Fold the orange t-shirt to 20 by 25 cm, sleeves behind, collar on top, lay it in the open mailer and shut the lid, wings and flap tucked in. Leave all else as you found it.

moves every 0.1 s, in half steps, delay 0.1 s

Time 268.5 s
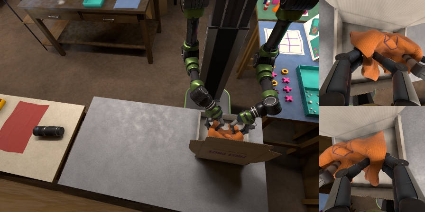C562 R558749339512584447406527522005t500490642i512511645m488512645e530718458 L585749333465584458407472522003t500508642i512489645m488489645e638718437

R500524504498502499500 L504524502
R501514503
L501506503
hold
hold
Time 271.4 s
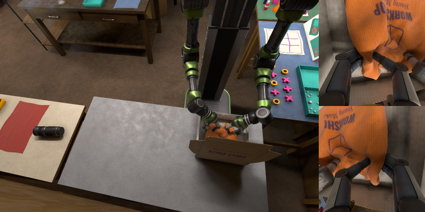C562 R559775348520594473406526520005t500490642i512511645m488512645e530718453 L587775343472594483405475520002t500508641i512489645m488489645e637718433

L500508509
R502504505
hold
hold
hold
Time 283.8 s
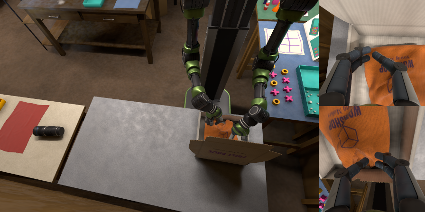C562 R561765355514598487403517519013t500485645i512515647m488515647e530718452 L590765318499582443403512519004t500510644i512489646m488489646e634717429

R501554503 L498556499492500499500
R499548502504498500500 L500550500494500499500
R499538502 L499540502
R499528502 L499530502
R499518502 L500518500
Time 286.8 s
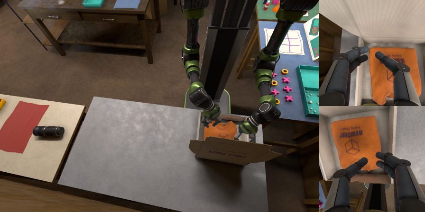C562 R553749347507595470402511514019t500481645i512517647m488517647e530718450 L594749316493582443403507523016t500517645i512484646m488484647e635717426

R458440472472494514500 L532440536507508503500
R458440472474494514500t500499500i500502500m500502500 L533440535505508502500t500503500i500497500m500498500
R461444474475496513500t500499500i500501500 L529444533505508504500t500502500m500498500
R465450475478496510500t500499500i500501500 L528450530505506504500
R473460481483496508500 L522460525
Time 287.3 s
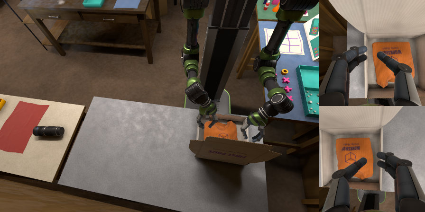C562 R544737341500588453400505508023t500480646i512519647m488520647e529718450 L600737323488584447404504528023t500521645i512481646m488481647e637717429

R478470486486498507500 L518470519504502502500
R488482492
hold
hold
R499498502
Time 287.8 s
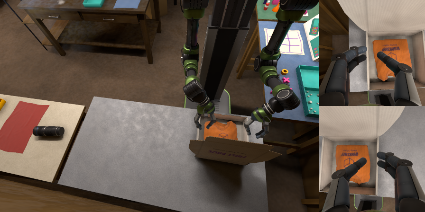C562 R540733338498585447400501507024t500479646i512520647m488520647e529718449 L603733326486585449404502530023t500521645i512480646m488480647e637717429

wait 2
R500498500 L499498502
R499498497 L499498497 B498500500
R498498495 L498498495 B496500500
R499498493 L500498491 B495500500
R499498488 L499498488 B494500500
R498498481 L498498481 B491500500
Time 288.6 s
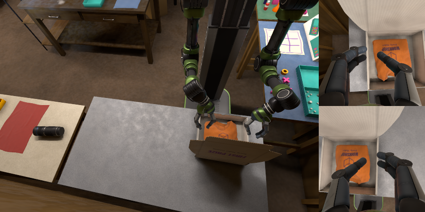C562 R540732338498585447400501507024t500479646i512520647m488520647e529718449 L603733326486585449404502530023t500521645i512480646m488480647e637717429

R497500477 L497498477 B490500500
R496498474 L496498474 B489500500
R495498472 L495498472 B488500500
R495500467 L495498467 B486500500
R494498464 L494498464 B485500500
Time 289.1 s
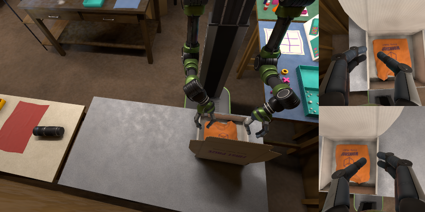C562 R540733339498585447400501507024t500479646i512520647m488520647e530717450 L603733326486585449404502529023t500521645i512480646m488480647e638716430

R494498464 L494498464 B485500500
R495498463 L495498463 B484500500
R494498460 L494498460 B484500500
R494498460 L494498460 B484500500
R494498460 L494498460 B484500500
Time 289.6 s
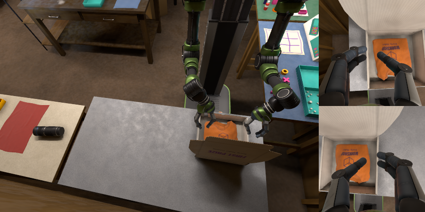C562 R541732339498585447400501507024t500479646i512520647m488520647e530715451 L603733327486585449405502530023t500521645i512480646m488480647e638714431

R494498460 L494498460 B484500500
R495498463 L495498463 B485500500
R495498463 L494498464 B486500500
R494498464 L496498465 B486500500
R495498467 L495498467 B487500500
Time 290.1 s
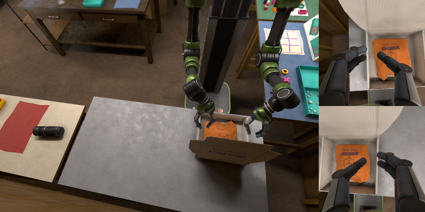C562 R540733339498585447400501507024t500479646i512520647m488520647e531713452 L603733327486585449404502530023t500521645i512480646m488480647e638711432

R495498472 L496498470 B488500500
R496498474 L496498474 B490500500
R497498479 L497498477 B491500500
R498498481 L498498481 B493500500
R498498486 L498498486 B495500500
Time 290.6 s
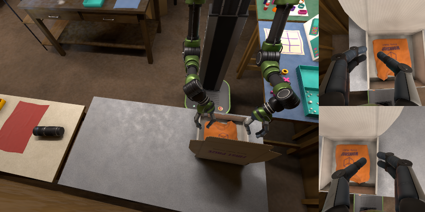C562 R540732339498585447400501507024t500479646i512520647m488520647e531711452 L603733326486585449404502530023t500521645i512480646m488480647e638709432

R500498491 L498498490 B497500500
R501500494 B498500500
hold
R500498500
hold
hold
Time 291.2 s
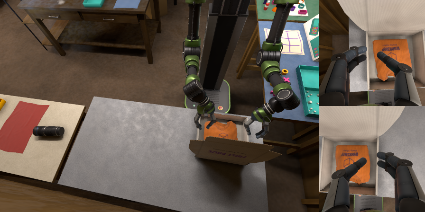C562 R540733338498585447400501507024t500479646i512520647m488520647e531710452 L603733326486585449404502530023t500521645i512480646m488480647e638708432

R501494503 L501494503
R501482503e499480497 L499480502e500480496
R501462503e499462497 L499462502e500462496
R501444503e500448496 L499444502e500446496
R501438503e500442496 L501438503e500442496
R501440503e500442496 L501438503e500442496
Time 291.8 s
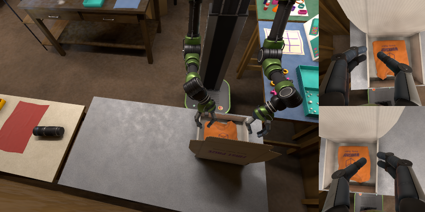C562 R541726338498585447400501507024t500479646i512520647m488520647e531705452 L603726326486585449404502530023t500521645i512480646m488480647e638703432

R499450502e499444497 L501450503e501444498
Re499462497 Le501462498
R499486502 L499486502
hold
hold
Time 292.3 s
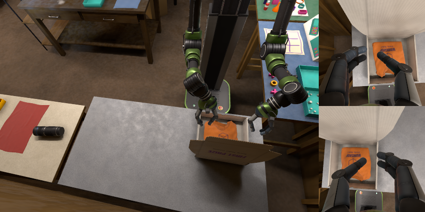C562 R540719338498585447400501507024t500479646i512520647m488520647e531696452 L603719326486585449404502530023t500521645i512480646m488480647e638694432

hold
hold
R495496502499496502500 L504496500499504497500
R489494500499492506500 L510496498498508495500
R482494496499486513500 L517494492496514489500
R475494493499480517500m500501500 L521494488493518486500t500501500i500499500m500499500
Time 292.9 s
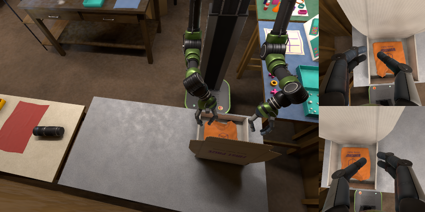C562 R540719338498584446400500505024t500479646i512520647m488520647e531696451 L603719325486584448405503531023t500521645i512480646m488480647e638694432

R467492491499474522500 L528492482493522481500
R461490489499470526500 L531492479492526479500
R457490489498466528500 L534490478491530476500
R457490489498466528500t500499500i500501500 L535490476491530476500
R457490489498466528500 L537490477491530476500
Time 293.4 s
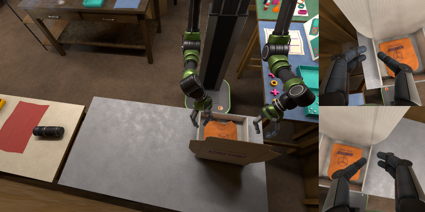C562 R533718335494583445402485487024t500479646i512520647m488521647e529693446 L609718321488583446412517545025t500522645i512480647m488479647e639691427

R457490489500466529500 L537490477491530476500
R457490487500466529500 L537490477491530476500
R457490487500466529500 L535490476492530474500t500501500i500499500m500499500
R461490484501466527500 L532490473492532474500
R463490481501466527500 L528490471494532475500
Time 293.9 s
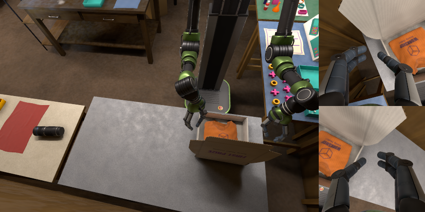C562 R524716332492582443413466464026t500478646i512521647m488521647e526689440 L616716316490581443428534561026t500522645i512479647m488479647e640687421

R464490477501464527500 L526490468494534475500
R466490474501464527500t500499500i500501500m500501500 L523490464495534473500
R466490474501464527500 L521492463495536473500
R469490473501466527500 L521490463495536473500
R469492473504466526500 L518490464495536473500
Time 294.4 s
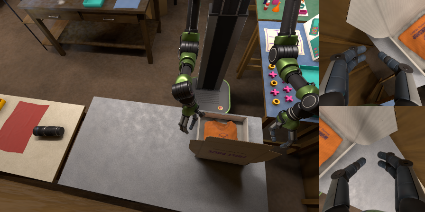C562 R517714327491580441432452444027t500477646i512521647m488521647e524684433 L622715308491580441452548574027t500523645i512479647m488479647e640681413

R471490472504466526500t500499500i500501500m500501500 L517488464496534474500t500501500i500499500m500499500
R477488468506466525500 L508488462498534475500
R484488462509468524500 L503488460503536475500
R490488460512468523500 L497488459504536476500
R491486461512470521500 L496486461504536476500i500499500
